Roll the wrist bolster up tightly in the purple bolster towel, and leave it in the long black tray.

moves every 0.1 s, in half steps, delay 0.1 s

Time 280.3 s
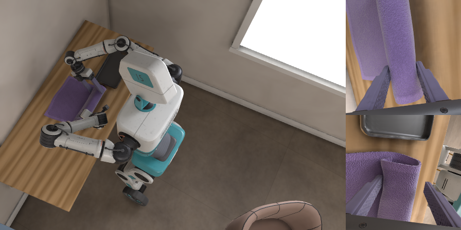C565 R441951484542586472580450467084e482869519 L424955440457586528580550467051e411855375

R501488502516500545500e558426563 L500496500483500453500e502482445
R504492498517500547500 L502498499482500451500
R507496497520500550500 L502500499480500450500
R509498496520500550500 L501500502480500450500
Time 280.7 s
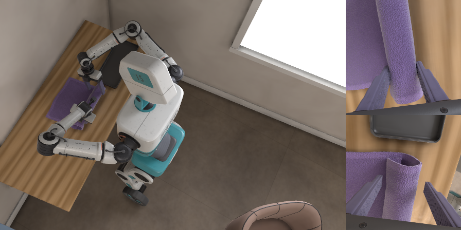C565 R441950484513598484591482462084e491857528 L424954440486598516591519463051e411852368

R510500494518498549500 L502500499481500449500
R508506493519498546500 L504500498481502449500
R507510495519500546500 L504500498480502450500
R505514496519500546500 L502500499480502452500
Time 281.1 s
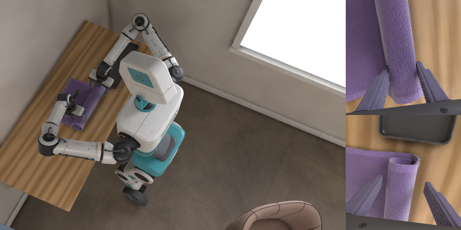C565 R443950483476597500590522463084e500847533 L424954440524597501591479463051e410857369

R501514497517498547500e500556515 L503500501481500454500
R495514498518500549500e495588519 L500500500481500454500
R489512500518500549500 L498500501481500454500
R490512487514500540500e440522460 L500502500487500462500
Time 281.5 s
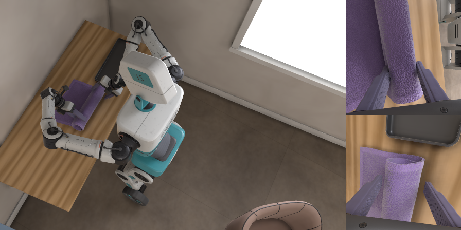C565 R443954483444582512576556469084e500856535 L424954440556582488576443469051e411870381

R492508490509500527500e402434397 L500500500490500476500
R491498506506500515500e422414400 L497498499495500489500
R496496512e471456451
L500500500500500500500
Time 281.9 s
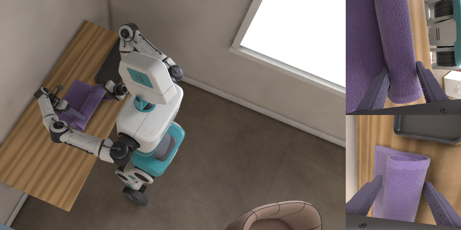C565 R442955482431570517565571473084e485849519 L424954440569571483566430473051e414879392

hold
hold
hold
R500500500500500500460
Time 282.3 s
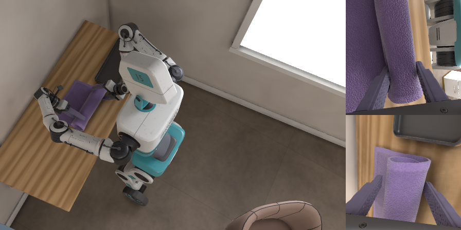C565 R442955483431570517566571473084e485849519 L424954440569571483566430473051e414879392

R500500500500500500460
R500500500500500500460
hold
hold
R500500500500500500490
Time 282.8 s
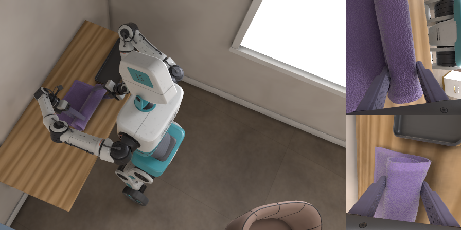C565 R442955483431570517565571473068e485849519 L424954440569571483566430473051e414879392

R500500500502500499490
R500500500502500499490
R502500499500500500500
hold
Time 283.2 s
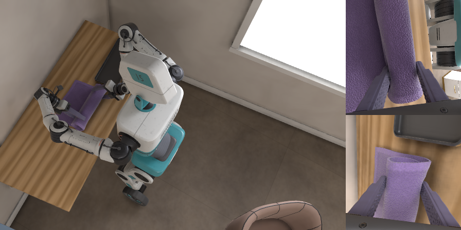C565 R442955483431570517565571473068e485849519 L424954440569571483566430473051e414879392

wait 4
L502498499499500498529
L504496498
L504496498
L502496499501500502500
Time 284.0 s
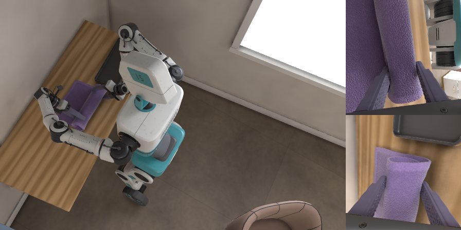C565 R442955483431570517566571473068e485849519 L425954440569570483565429473065e414879391

R498500501497500493500e514496514 L498496501503500507500
R499504503493500483500e530490531 L494492502506500515500e487462473
R501506502488500470500e540476535 L490488502512500530500
R503506501483500459500e542464528 L489484500517500541500
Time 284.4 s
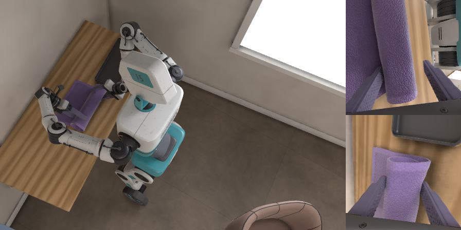C565 R442955483435575516569566472068e488848522 L424953440565575485569434471080e413875388

R504506498482500456500e531458511 L494484500518500544500
R504506498482500456500e516464498 L500488500517500543500
R501504497483498457500e508484499 L504490498517500541500
R499504498483498459500e505516513 L505492496516500539500
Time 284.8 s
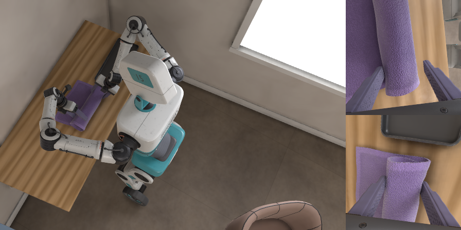C565 R442956483461592505585538464068e495841526 L423950440537593495586463465080e410859375

R502504499483500457500e500550522 L507494495517500541500
R506504500483500453500 L507498497518500544500
R507502497480498452500 L509502496519500546500e511460491
R505500496480498450500 L509506496520502548500e504490498
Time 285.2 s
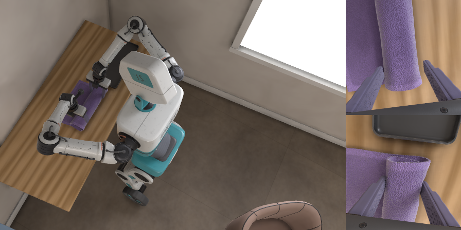C565 R441957483493599493592504461068e494848528 L424949439506599509593498462080e412847367

R503498497479498448500 L507510497520500550500e498508512
R503496497479500448500 L504514498520500550500e497522534
R504494498480500450500 L500512504520500548500
R502494499483498457500 L497510508517500543500
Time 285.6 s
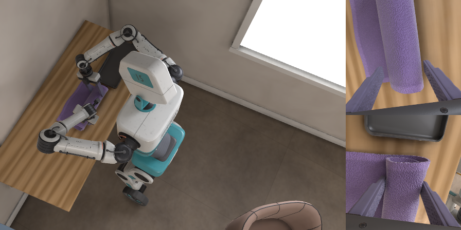C565 R442956483534590474584458465068e483865519 L426951438466591525584542465080e412850373

R500496500486498465500 L496510506517500536500
R501496502489500468500 L495510504515500531500
R499496503492500475500 L495508504511500526500
R500494500495500483500 L498504505508500519500
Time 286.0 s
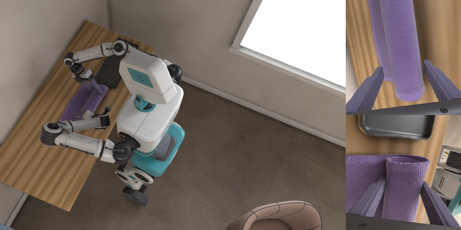C565 R442955483555576466571436471068e475877508 L425953439446577534571564471080e411858381

R503496501496500491500 L499502503504500509500
R503498501
hold
R498498501 L500500500500500500500
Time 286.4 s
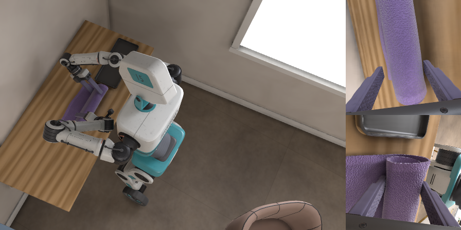C565 R442954482561570463565429473068e472884498 L425954440439570536566571473080e412863386

hold
L500500500
L500500500500500500460
L500500500500500500460
L500500500500500500460
hold
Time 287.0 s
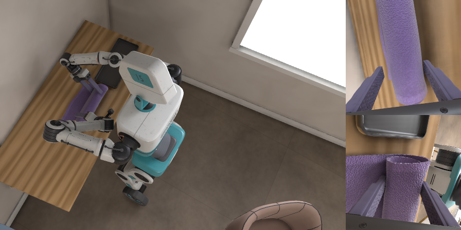C565 R442954482561571464565429473068e472884497 L425954440439570537565571473080e412863386

hold
L500500500500500500460
L500500500500500500490
L500500500500500500490
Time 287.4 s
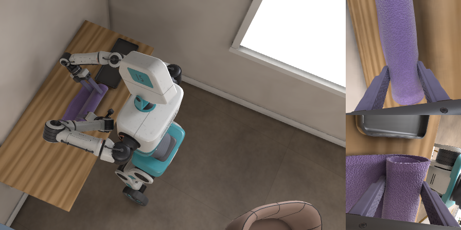C565 R442954482561571463565429473068e472884497 L425954440439570536565571473053e412863386

L500500500500500500490
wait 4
R502498499500498500521
R504496498
R504496498
hold
R500496500500500506500 L498502501497500493500e499482492
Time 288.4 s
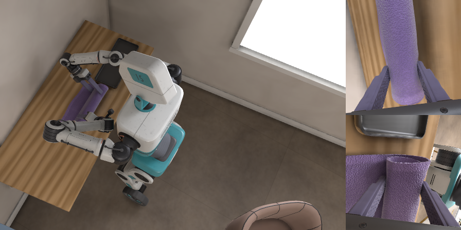C565 R443953482561571464565430472068e473883499 L425954440439570537565571473053e412863386

R495494504506500515500 L498502501494500485500
R494490507511500526500 L500502500490500476500
R493488505513500531500 L501502497487500469500
R493484503512500536500 L502502499485500463500e495472435
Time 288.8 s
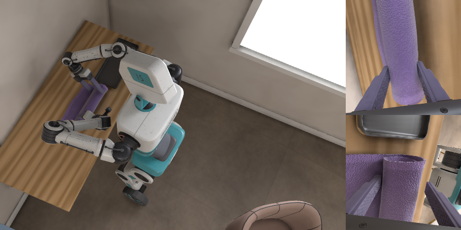C565 R442952483553578468573438470089e476873510 L424955440446578533572562470053e411858382

R498488501515500542500 L502502499483500457500
R503490501519500546500 L502502499480500452500
R506490498520500548500 L502500499480502450500e503480471
R507496497519498551500 L502502499479502448500
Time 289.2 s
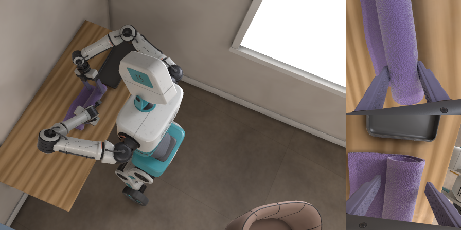C565 R441950484526594479587468463089e488857524 L424955440473594522587533465053e411851370

R507500497518498549500 L504502498479500448500
R509502494519500546500e540458518 L506500500480500450500
R506506493519500546500e525470507 L506500498480502452500
R505510496518500544500e511480500 L504500498481502454500
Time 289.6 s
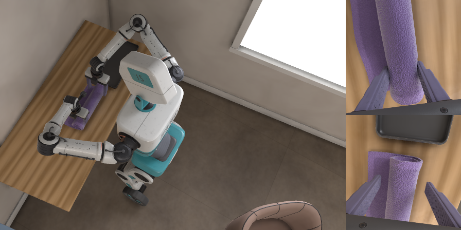C565 R442949484489599494592508462089e499844530 L424955440510599507593493463053e411854369

R503512497517498543500e503510507 L504500498481502454500
R498512496518498544500e502560527 L504500498482500456500
R494514500517500547500e503600533 L502498499482500456500
R488514503517502547500e493602520 L500496500481500454500
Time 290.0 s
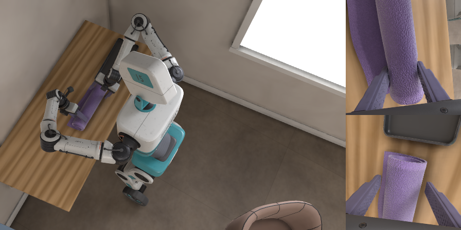C565 R443952483457590507584543467089e500848533 L425955440544590493584457466053e410865377

R488510496515502542500e466560486 L500496500484500461500
R491506493510500530500e434482445 L500496500491500473500
R494502500507498517500e439450434 L497496499496500484500
hold
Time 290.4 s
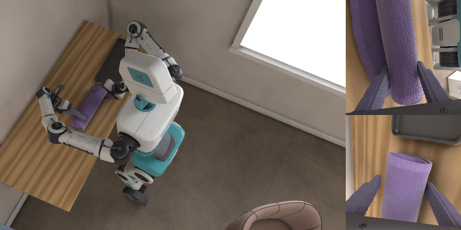C565 R442954482433573516567568472089e493859530 L425954440567572484567431473053e413877390

L500500500
hold
hold
R500498500500500500460
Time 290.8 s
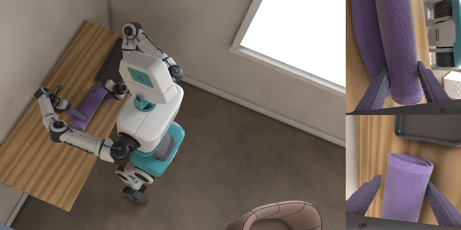C565 R441954483431571517566570473089e489855526 L425954440569571483566429473053e414878391

R500500500501500502460
R500500500501500502460
hold
hold
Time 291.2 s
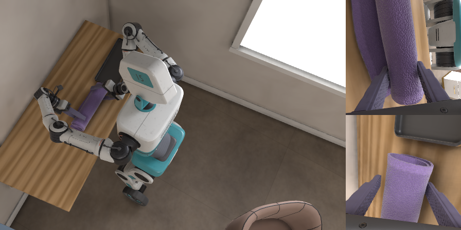C565 R441954483431570517565571473089e489855526 L425954440569571483566430473053e414878391

hold
hold
R500500500500500500490
R498500501500500500490
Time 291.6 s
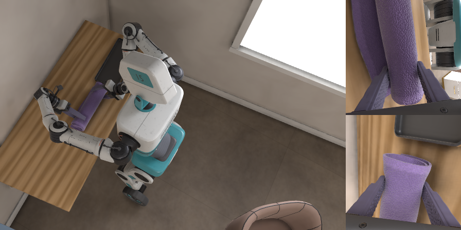C565 R441954483431570517565571473070e489855526 L424954440569571484566430473053e414878391

R498500501500500500490
R500498500500500500490
hold
hold
hold
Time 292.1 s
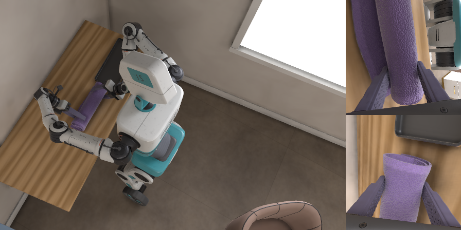C565 R441954483431570517565571473070e489855526 L425954440569570484566429473053e414878391

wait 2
L504498498500502500537
L506496498
L504496498
L502496499
R498502501498502496500 L496496502505500507500
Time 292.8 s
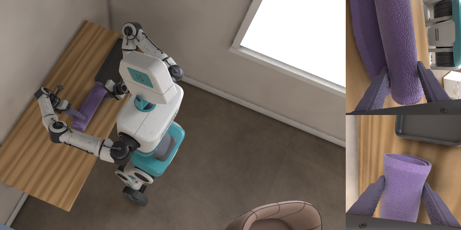C565 R441954483431570517565571474070e489855526 L425953440569571483566429473072e414877391

R500502500498500494500e511502511 L492492501510496515500
R500500500496500491500e518498517 L489488500520494528500e479440428
R500502500493500488500e519490516 L488486498527494539500
R502502499493500483500e519484514 L492488497533492543500
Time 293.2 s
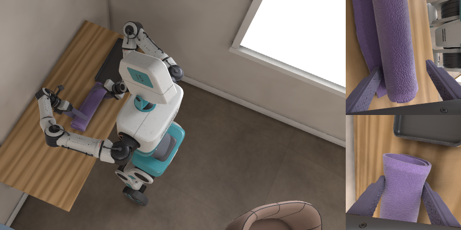C565 R441955483435574516569566472070e492854528 L423951440557582493577444468090e410866377

R502502499493500483500 L498494496536492546500
R501502497493500483500e519494516 L505500496537496548500
R502502499492500481500e523502519 L509504496536498546500
R502502499493500483500 L509508501534500542500
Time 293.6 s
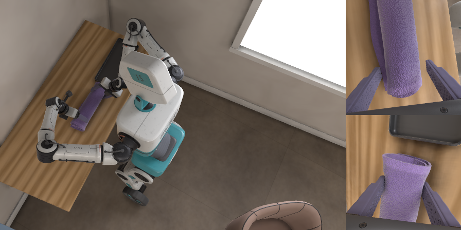C565 R441955483444582512576557469070e495852530 L422950439529594516590479463090e410857359

R500500500495500487500e511492506 L507512501530500537500e510476461
R500502500495500489500 L508514503527502534500e507496469
R500502500494500490500e507498506 L507516506526504533500e505540459
R501500497496498491500 L501518508526504533500e504582451
